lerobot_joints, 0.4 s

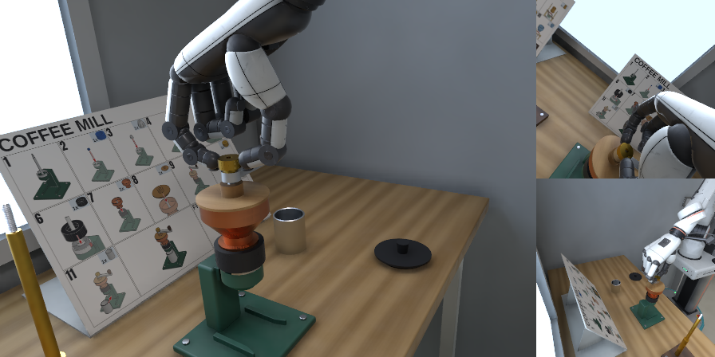R joints -30 3 118 -38 31 38, 565 256 1010, 1 0 -100, 99 14 1, 7, tips 17 45 155, 31 84 157, 9 63 99, -14 59 88, -31 58 79. Torso joints 507. Base. Camera 230 577 1168, 62 -70 -35, -77 -64 -8
{"j1.pos": -30.0, "j2.pos": 3.3, "j3.pos": 117.6, "j4.pos": -38.4, "j5.pos": 31.3, "j6.pos": 37.7, "grip.pos": 5, "thumb_x.pos": 17.3, "thumb_y.pos": 44.6, "thumb_z.pos": 155.0, "index_x.pos": 31.4, "index_y.pos": 83.8, "index_z.pos": 156.6, "middle_x.pos": 8.9, "middle_y.pos": 62.7, "middle_z.pos": 98.8, "ring_x.pos": -14.3, "ring_y.pos": 59.0, "ring_z.pos": 88.0, "little_x.pos": -30.7, "little_y.pos": 57.6, "little_z.pos": 79.5, "t1.pos": 507.1, "forward.pos": 0.0, "left.pos": 0.0, "turn_left.pos": 0.0}

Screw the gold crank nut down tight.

{"j1.pos": -30.1, "j2.pos": 3.4, "j3.pos": 117.5, "j4.pos": -38.6, "j5.pos": 31.4, "j6.pos": 37.8, "grip.pos": 7, "thumb_x.pos": 25.2, "thumb_y.pos": 42.3, "thumb_z.pos": 154.2, "index_x.pos": 25.2, "index_y.pos": 87.2, "index_z.pos": 156.6, "middle_x.pos": 8.9, "middle_y.pos": 62.7, "middle_z.pos": 98.1, "ring_x.pos": -14.3, "ring_y.pos": 59.0, "ring_z.pos": 88.1, "little_x.pos": -30.2, "little_y.pos": 57.7, "little_z.pos": 79.6, "t1.pos": 507.1, "forward.pos": 0.0, "left.pos": 0.0, "turn_left.pos": 0.0}
